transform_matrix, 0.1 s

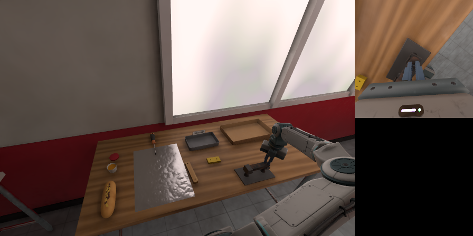R 384 -511 89, -2 1 -100, -82 -57 2, 8. Base. Camera 8 124 768, 78 -24 -57, -29 -96 0
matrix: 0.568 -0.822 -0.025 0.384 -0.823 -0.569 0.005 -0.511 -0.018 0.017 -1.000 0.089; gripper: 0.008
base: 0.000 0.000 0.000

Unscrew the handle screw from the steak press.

matrix: 0.569 -0.822 -0.025 0.384 -0.822 -0.569 0.005 -0.510 -0.019 0.017 -1.000 0.089; gripper: 0.023
